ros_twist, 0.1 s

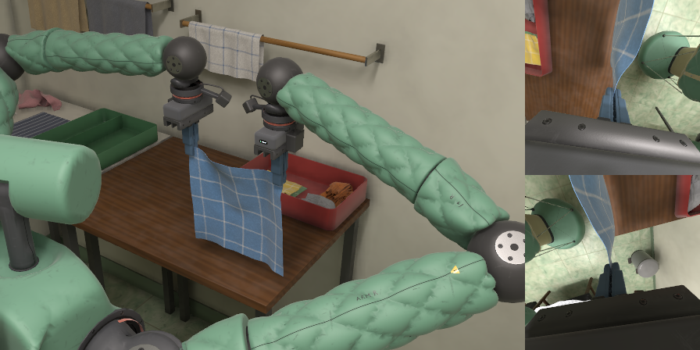R 549 -152 311, 4 0 -100, 100 0 4, 2. L 548 78 311, 4 1 -100, -100 0 -4, 2. Camera -357 -710 903, 73 48 -48, 56 -83 2

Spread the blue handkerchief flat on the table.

right_twist: {linear: {x: -0.101, y: -0.024, z: -0.062}, angular: {x: 0.01, y: 0.08, z: 0.00}}
right_gripper: {position: 0.003}
left_twist: {linear: {x: -0.102, y: -0.013, z: -0.069}, angular: {x: -0.07, y: 0.07, z: 0.01}}
left_gripper: {position: 0.003}
